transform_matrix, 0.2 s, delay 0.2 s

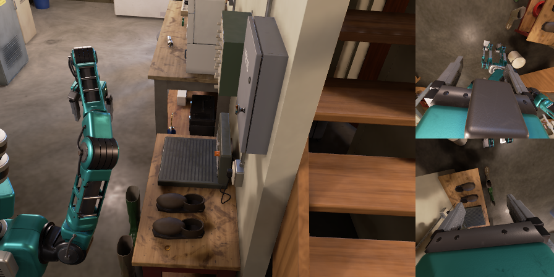R 381 -226 772, 0 0 -100, 0 100 0, 94. L 381 226 772, 0 0 -100, 0 -100 0, 94. Camera -560 -559 1464, 78 -3 -62, 1 -100 7
right matrix: -1.000 0.000 0.001 0.381 0.000 1.000 0.000 -0.226 -0.001 0.000 -1.000 0.772; gripper: 0.094
left matrix: 1.000 0.000 0.001 0.381 0.000 -1.000 0.000 0.226 0.001 0.000 -1.000 0.772; gripper: 0.094

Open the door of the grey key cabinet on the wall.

right matrix: -1.000 0.000 -0.011 0.379 0.000 0.999 0.042 -0.224 0.011 0.042 -0.999 0.771; gripper: 0.054
